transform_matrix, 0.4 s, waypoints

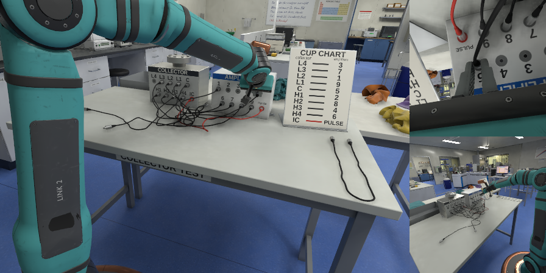R 774 -307 114, 80 -2 -59, 2 100 0, 13. Camera -182 -386 364, 86 26 -43, 30 -95 3
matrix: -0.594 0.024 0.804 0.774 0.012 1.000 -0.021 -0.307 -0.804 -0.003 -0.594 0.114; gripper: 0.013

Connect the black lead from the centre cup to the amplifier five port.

matrix: -0.592 0.022 0.805 0.787 0.011 1.000 -0.020 -0.308 -0.806 -0.003 -0.592 0.115; gripper: 0.000
